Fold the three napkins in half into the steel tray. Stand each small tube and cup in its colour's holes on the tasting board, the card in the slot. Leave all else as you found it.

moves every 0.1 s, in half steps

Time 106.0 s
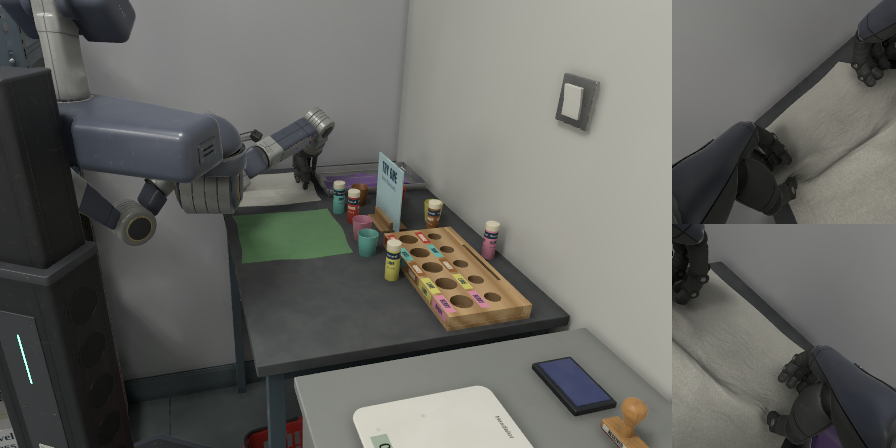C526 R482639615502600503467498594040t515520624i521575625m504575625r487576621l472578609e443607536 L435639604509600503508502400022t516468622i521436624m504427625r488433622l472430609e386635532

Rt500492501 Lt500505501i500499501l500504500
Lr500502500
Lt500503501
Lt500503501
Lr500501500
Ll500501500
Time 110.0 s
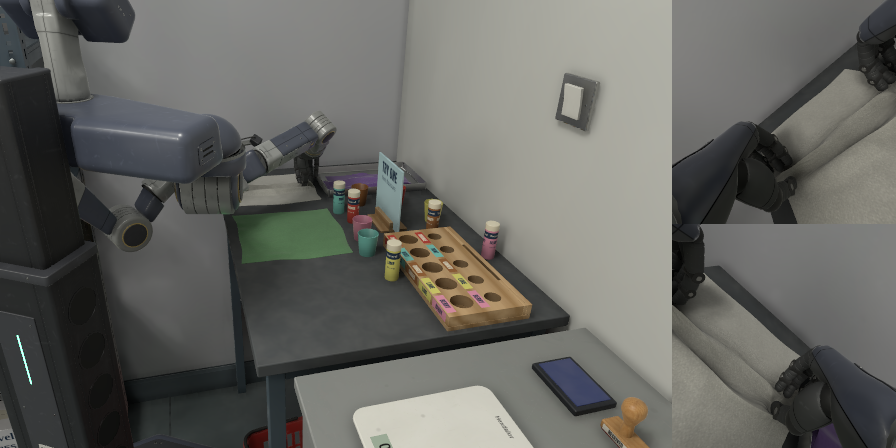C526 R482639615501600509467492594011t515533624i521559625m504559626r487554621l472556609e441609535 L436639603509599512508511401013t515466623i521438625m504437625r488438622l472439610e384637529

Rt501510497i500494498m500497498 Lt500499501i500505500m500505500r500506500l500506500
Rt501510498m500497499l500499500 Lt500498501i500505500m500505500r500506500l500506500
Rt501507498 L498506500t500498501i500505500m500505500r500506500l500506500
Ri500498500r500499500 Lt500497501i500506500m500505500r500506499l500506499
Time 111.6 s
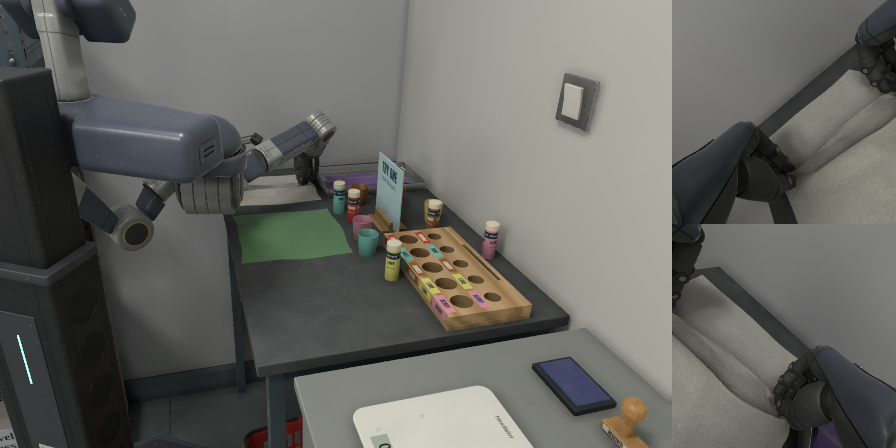C526 R482638615501600509467492594000t515543621i521553624m504553624r487551621l472553609e441608535 L436638603509599511508510401000t514463625i521449626m504448626r488453622l472451609e385637530

R500480496r500499500 L498482498
R498480496 L500478498
R498480498 L500480498
R500480498t500497503i500499502m500497501r500496500l500496500 L498482498
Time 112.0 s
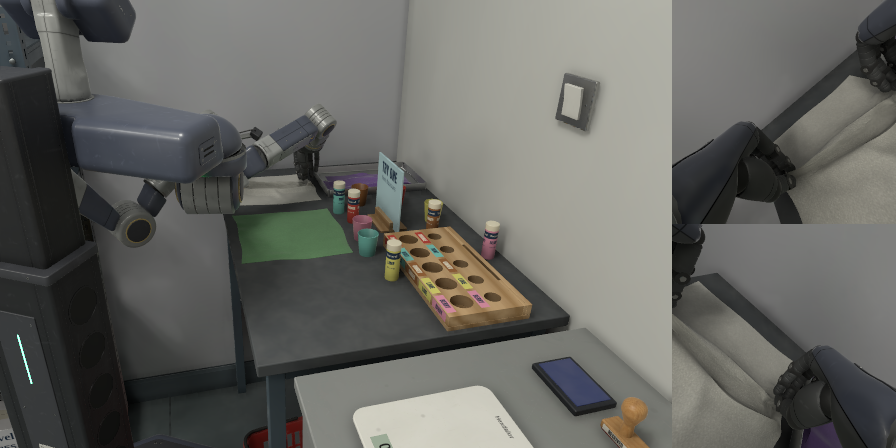C526 R482634615501600509467491594000t515543622i521554624m504553624r487550621l472553609e441607535 L436634603509599511508510401000t514463625i521449626m504449626r488453622l472451609e386635531

R500482498r500501500l501500500 L498484498
Rt500499502i500497500r500501500l501501500 L498488498
Rt500499500l500502500
Rt501505498i499495498m500498499
Rt501510497i499494498m500497499
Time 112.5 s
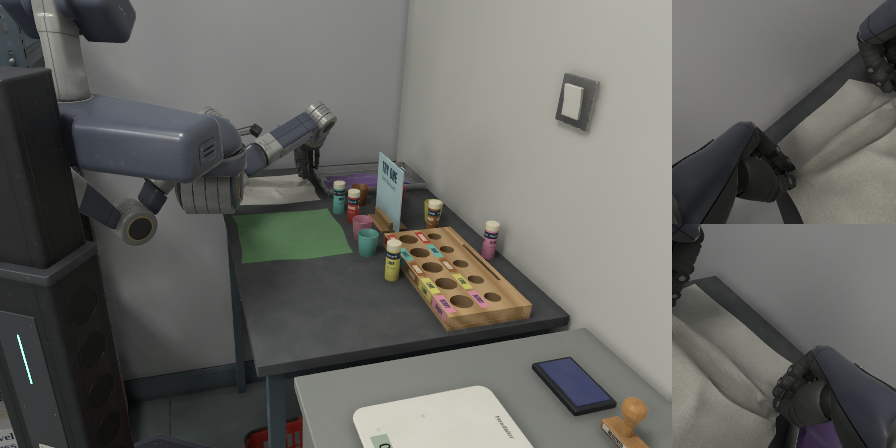C526 R482632615501600509467491594000t515540624i521551625m504550625r487550622l472553609e442606536 L436632603509599511508510401000t514463625i521449626m504449626r488453622l472451609e387634532

Rt501509497m500498499
Rt501503500i500497500m500500499
R500500498t501496501i500503501m500506501r500506501l499506501 L498502498
R500504496498500498500t500483501i500514501m500516501r500516501l498514502 L498506498
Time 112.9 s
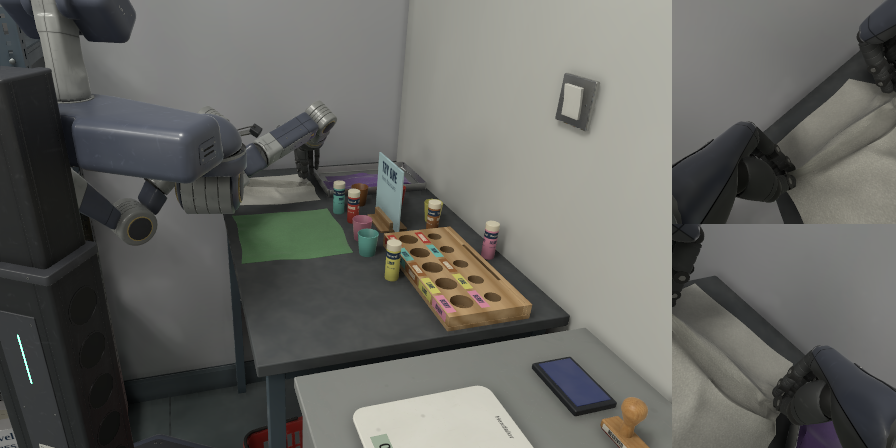C526 R482633615501600509467491594000t515541624i521552626m504551625r487552622l472555609e442606536 L436633603509599511508510401000t514463625i521449626m504449626r488453622l472451609e386634532

R500506496496500499500t500474500i501523500m500525501r499526501l499522501 L498508498
R498506496496500499500i500522499m500519499r501518499l501521499 L498508498
R500506496496500499500i500515498m500514499r501510499 L498508498
R500506496496500499500t500495500i499507500r501506499l502507499 L498508498
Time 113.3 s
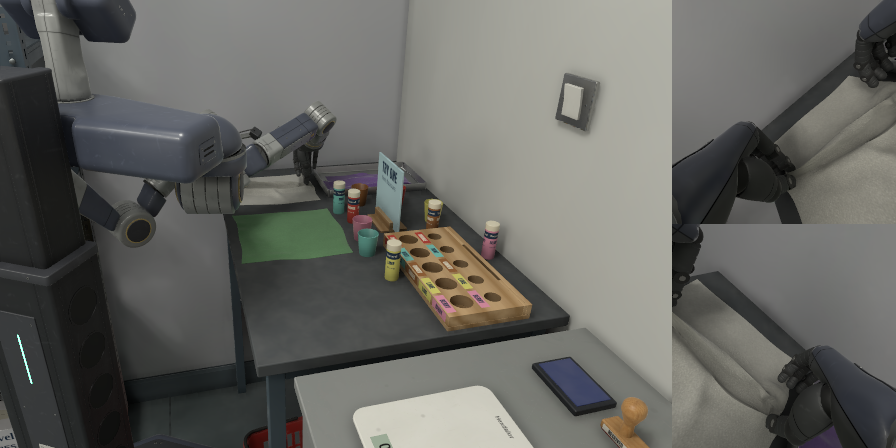C526 R483634614502600506467495594045t515516624i521576625m504576625r488576622l472579610e442606536 L435635603509599511508510401000t514463625i521449626m504449626r488453622l472451609e386635531

R500506496496500499500i500503500 L500508498
R500506496496500499500 L500508498
R500506496496500499500 L498508496500500502500
R498506498496500499500 L498508496
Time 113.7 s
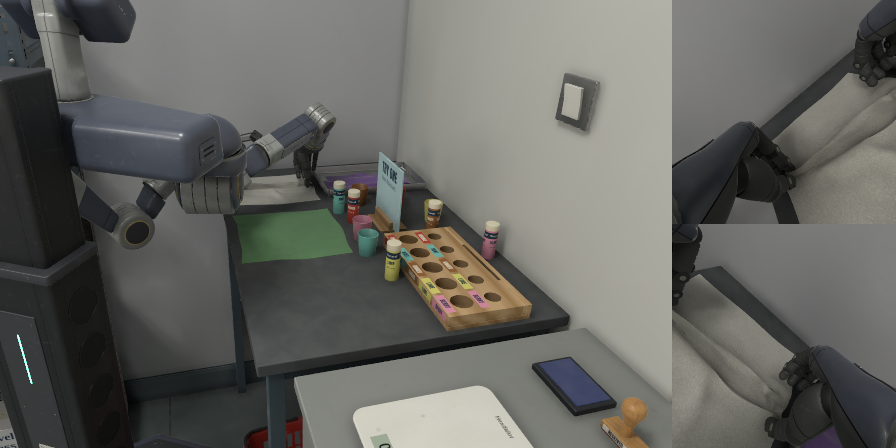C526 R483636614503600503467498594051t515514625i521579625m504580625r488580622l473582610e443606536 L435637603508599511508511401000t514463625i521449626m504449626r488453622l472451609e385636530

R498504498
hold
L498500498
hold
hold
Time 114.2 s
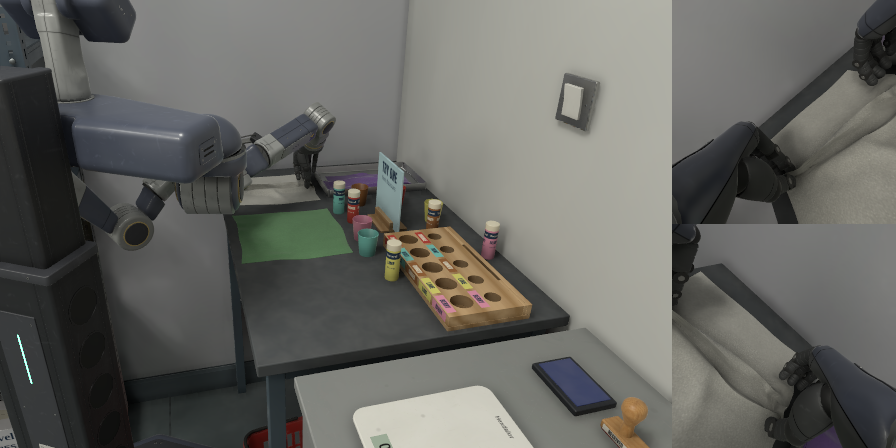C526 R483637614503600502467500594051t515514625i521579625m504580625r488580622l473582610e443606536 L435638603508599511508511401000t514463625i521449626m504449626r488453622l472451609e385637530

R498502498
R500508498
R500512498
R500512498
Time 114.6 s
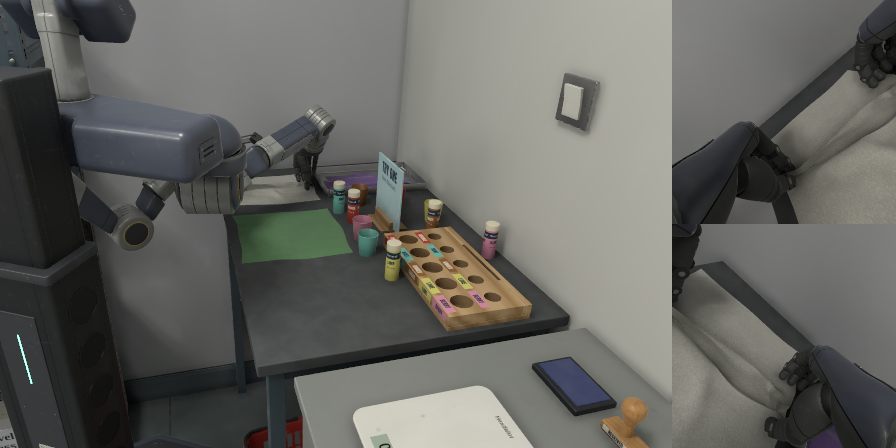C526 R483639614503600502467500594051t515514625i521579625m504580625r488580622l473582610e443607535 L435638603508599511508511401000t514463625i521449626m504449626r488453622l472451609e385637530

R498508498
hold
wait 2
Rt501506500i500495500m500496500r500495500l500497500 L500498500
hold
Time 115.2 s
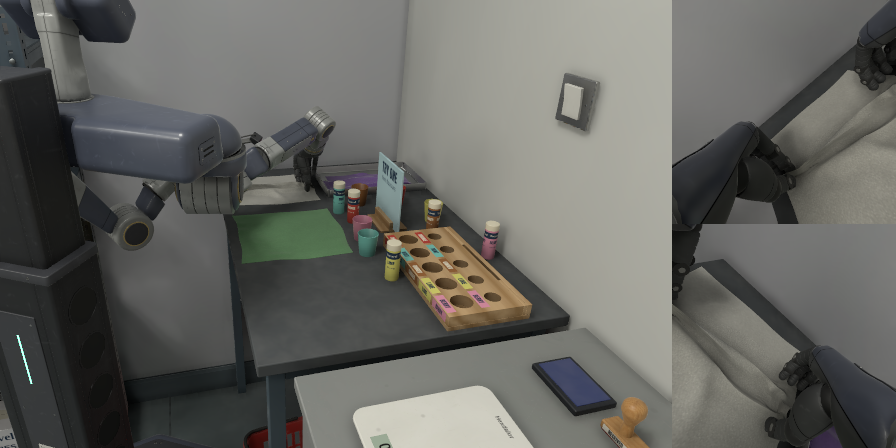C526 R483639614503600502467500594049t514514625i521578625m504579625r488579622l473581610e443608535 L435637603508599511508511401000t514463625i521449626m504449626r488453622l472451609e385637530

Rt501506500i500495500m500495500r500495500l500497500
Rt501506500i500496500m500496501r500497500l500497500
Rt501505499i500498500m500500501r500495500l500493500
Rt501512498i500495499m500499499r500495500l500493500
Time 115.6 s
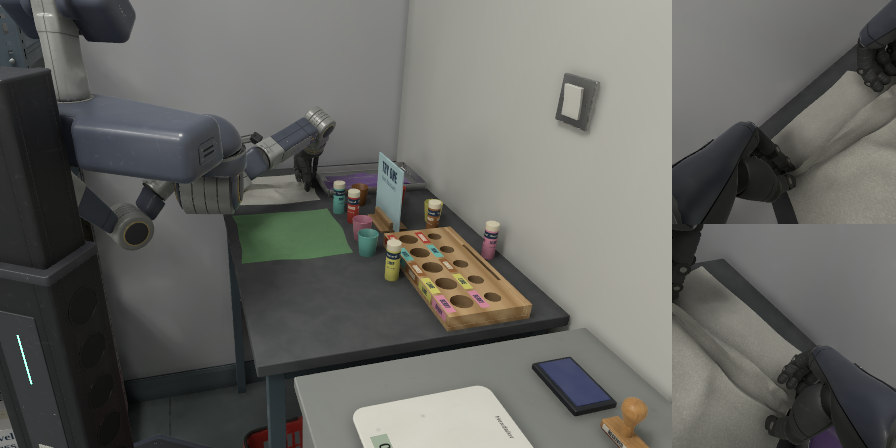C526 R483639613503600501467500594042t515516625i521573625m504574626r488573622l473576610e443608535 L435637603508599511508511401000t514463625i521449626m504449626r488453622l472451609e385636530

Rt501519496i500492498m500496498r500495500l500494500
Rt501517496i500491498
Rt501510498m500496500r500497500l500497500
Rt500501500i500497500r500497500l500497500
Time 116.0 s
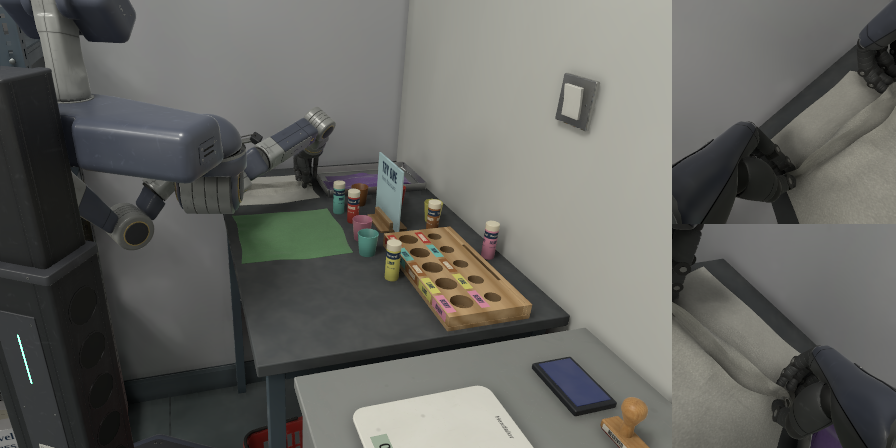C526 R483640614503600502467500594017t516535621i521564624m504570624r488567622l473570610e443608535 L435637603508599511508511401000t514463625i521449626m504449626r488453622l472451609e385636530

Rt500496502i500500501r500497500l500497500
Rt499495502m500498500r500497500l500497500
Rt499495502r500497500l500497500
hold
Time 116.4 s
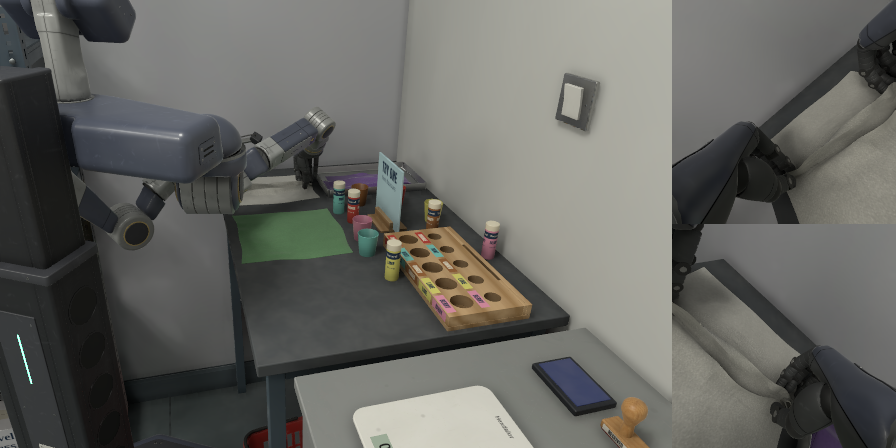C526 R483640614503600502467499594020t515531623i521564624m504568624r488563622l473565610e443608535 L435637603508599511508511401000t514463625i521449626m504449626r488453622l472451609e385636530

Rm500499501r500498500l500498500
Rt500497501i500501501
R500500498504500501500
R500502498506500503500i500500501r500499500l500499500
R500502498506500501500m500499500r500498500l500498500
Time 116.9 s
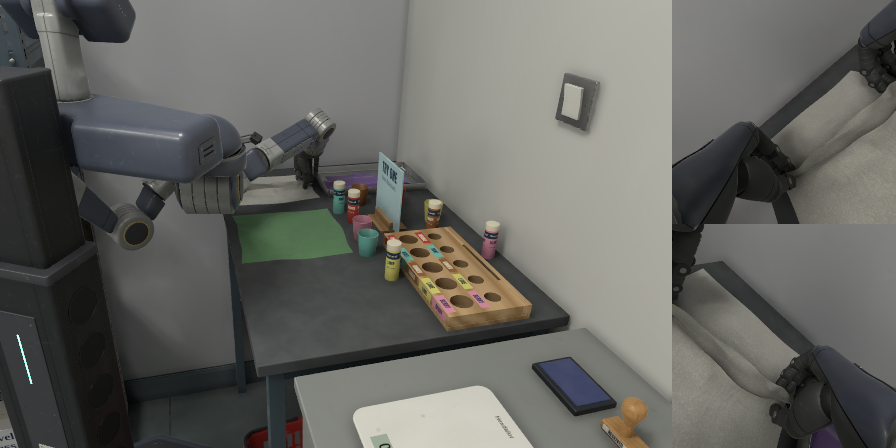C526 R483639614502600504467497594021t515530624i521565625m504567625r488561622l472564610e443608535 L435637603508599511508511401000t514463625i521449626m504449626r488453622l472451609e385636530

Rt499492501i500506500m500504500r500508500l500510500
Rt499489501i500508500m500506500l500512500
Rt499488501r500508500
Rt499488501r500506500
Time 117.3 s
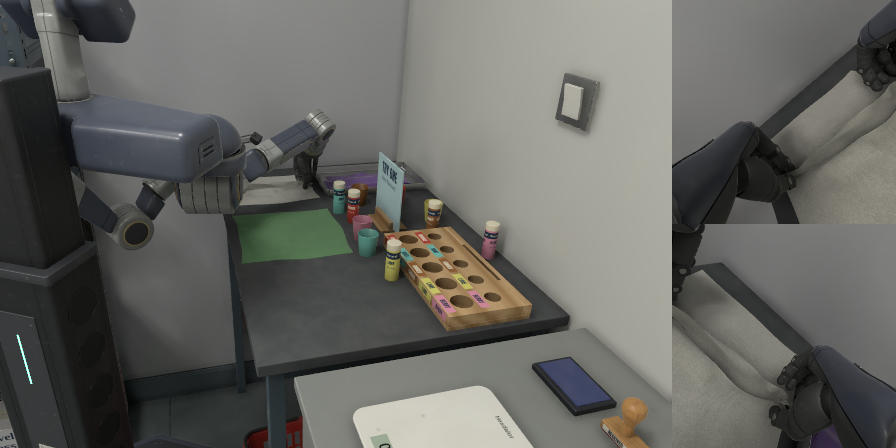C526 R483639614502600506467495594030t515526624i521572626m504572625r488569622l472574610e442609535 L435637603508599511508511401000t514463625i521449626m504449626r488453622l472451609e385636530

Rt500497501i500497500m500497500r500497500l500498500
Rt500502501i500494500m500495500l500496500
Rt500503501m500495500r500495500
Rt500503500i500494500m500495500r500495500l500495500
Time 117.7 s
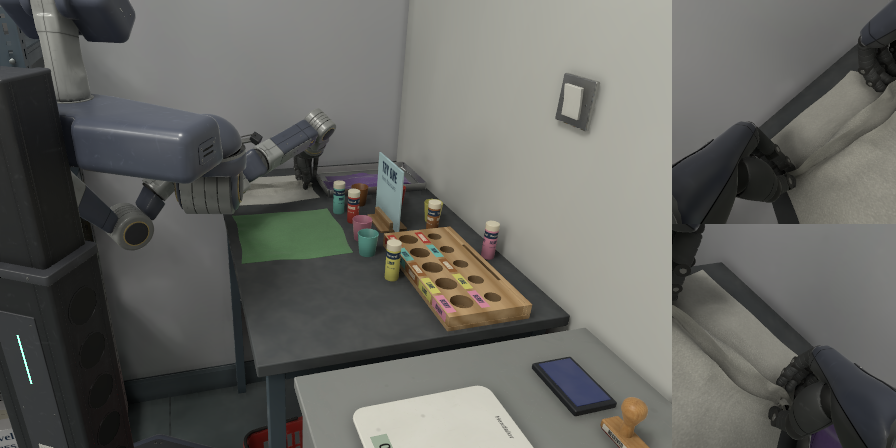C526 R483639614502600505467496594025t515527624i521567626m504568625r488566622l472571610e442609535 L435637603508599511508511401000t514463625i521449626m504449626r488453622l472451609e385636530

Rt500504500i500494500m500495500r500495500l500495500
Rt500504500i500494500m500495500r500495500l500495500
Rt500504500i500494500m500495500r500495500l500494500
Rt500505500i500494500m500495500r500495500l500494500
